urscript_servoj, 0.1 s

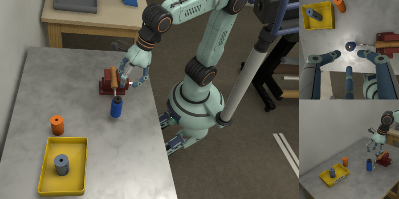R joints -10 -14 104 0 59 151, 403 75 220, 31 9 -95, -73 -61 -30, 48, tips 0 -32 146, 28 16 147, -28 16 146. Torso joints 148. Base. Camera 706 622 828, -42 -53 -73, -88 42 20
servoj([-0.1828, -0.2447, 1.8226, -0.0048, 1.0382, 2.6380])
rq_move(169)
set_thumb([0.000, -0.032, 0.146])
set_index([0.028, 0.016, 0.147])
set_middle([-0.028, 0.016, 0.146])
set_torso([0.148])
set_base([0.000, 0.000, 0.0000])

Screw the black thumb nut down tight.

servoj([-0.1774, -0.3400, 1.8955, 0.0104, 0.9481, 2.5303])
set_index([0.028, 0.015, 0.146])
set_base([0.000, 0.000, -0.0003])
